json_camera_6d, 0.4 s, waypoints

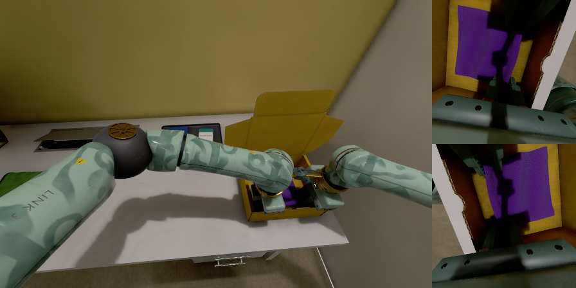R 265 174 536, -18 61 78, -7 -79 60, 20. L 155 179 530, 16 60 79, 8 79 -61, 20. Base. Head -5 48. Camera 549, 0 -67 -74
{"right": {"position": [0.265, 0.174, 0.536], "rotation": [-0.982, -0.050, -0.185, -0.073, -0.794, 0.604], "gripper": 0.020}, "left": {"position": [0.155, 0.179, 0.530], "rotation": [0.983, -0.162, -0.083, 0.078, 0.787, -0.612], "gripper": 0.020}, "base": [0.000, 0.000, 0.000], "head": [-0.087, 0.836]}

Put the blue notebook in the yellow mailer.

{"right": {"position": [0.273, 0.117, 0.481], "rotation": [-0.979, -0.052, -0.196, -0.080, -0.790, 0.608], "gripper": 0.020}, "left": {"position": [0.141, 0.122, 0.473], "rotation": [0.975, -0.213, -0.064, 0.132, 0.787, -0.602], "gripper": 0.020}, "base": [0.000, 0.000, 0.000], "head": [-0.088, 0.836]}
